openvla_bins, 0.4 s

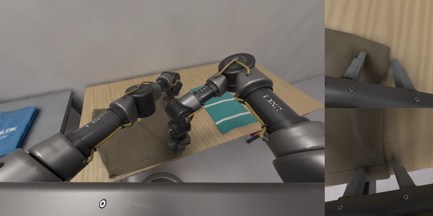R 81 229 584, 6 74 67, 95 -24 19, 53. L 38 -83 825, -16 16 97, 95 -24 19, 52. Base. Head 0 52. Camera 1418, 0 -62 -79

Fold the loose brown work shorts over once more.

128 128 128 128 128 128 93 128 128 128 128 127 128 91 128 128 128 128 128
